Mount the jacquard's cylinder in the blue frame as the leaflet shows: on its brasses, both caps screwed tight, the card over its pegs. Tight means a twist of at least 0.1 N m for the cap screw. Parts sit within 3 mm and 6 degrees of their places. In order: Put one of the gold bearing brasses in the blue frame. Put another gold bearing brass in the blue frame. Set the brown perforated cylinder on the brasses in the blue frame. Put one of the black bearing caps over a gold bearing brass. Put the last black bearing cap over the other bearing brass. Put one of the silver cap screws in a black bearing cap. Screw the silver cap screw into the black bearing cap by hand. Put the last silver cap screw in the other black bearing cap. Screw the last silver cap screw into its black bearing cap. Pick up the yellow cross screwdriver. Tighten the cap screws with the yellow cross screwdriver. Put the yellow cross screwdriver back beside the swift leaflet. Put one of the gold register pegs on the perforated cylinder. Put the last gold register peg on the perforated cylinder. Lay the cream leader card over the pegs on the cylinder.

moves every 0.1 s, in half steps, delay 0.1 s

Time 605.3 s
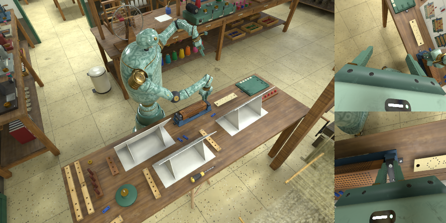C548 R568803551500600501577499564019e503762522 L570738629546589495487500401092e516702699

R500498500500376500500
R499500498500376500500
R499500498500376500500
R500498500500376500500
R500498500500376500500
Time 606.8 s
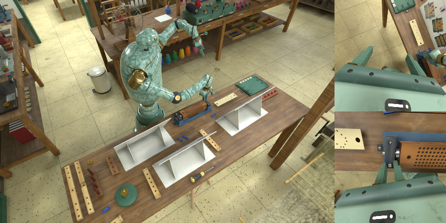C548 R568803551501600501437502422019e505758515 L570738629546589495488500401092e516702699

R500498500500380500500
R500500500500416500500
R500500500500464500500
hold
hold
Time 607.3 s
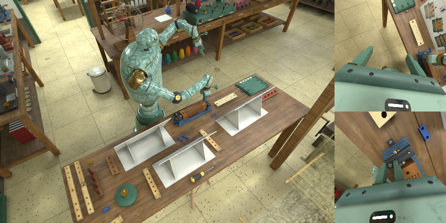C548 R568803551501600501514501401019e506757515 L570738629546589495488500401092e516702699

R498498501500550500489
R498498501500598500500
R497498499500622500500
R497498499500622500500
R497498499500624500497
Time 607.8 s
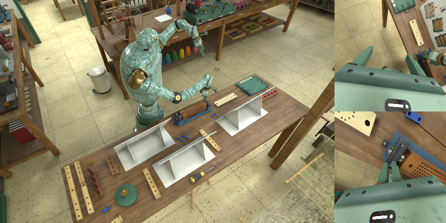C548 R568803551501600501460501408010e505758515 L570738629546589495488500401092e516702699

R497498499500624500500
R497498499500624500500e498508508
R497498499500624500500
R497498499500624500500
R497498499500624500500
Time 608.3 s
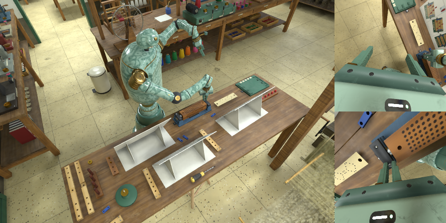C548 R569803551502600501400502496010e505759516 L570738629546589495488500401092e516702699

R497498499501624502500
R497498499501624502500
R497498499500624500500
R497498499500624500500
R497498499500624500500
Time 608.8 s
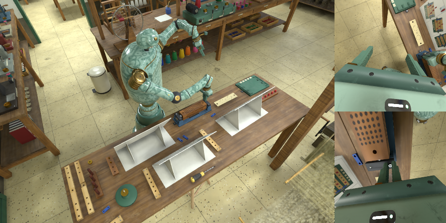C548 R569803551501600500452500588010e504760518 L570738629546589495488500401092e516702699

R496498500501622502500
R497498502501624502500
R497498502500622500500
R497498502500624500500
R497498502502624499500
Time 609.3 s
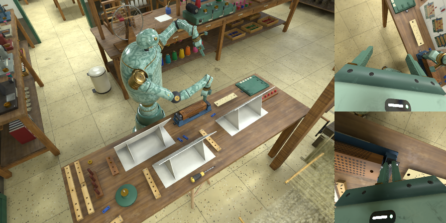C548 R569803551501600501557499582010e504761520 L570738629546589495487500401092e516702699

R497498502502622499500
R497498502503608501509
R497498502501524502500
R497498502500436500500
R497498502500386500500
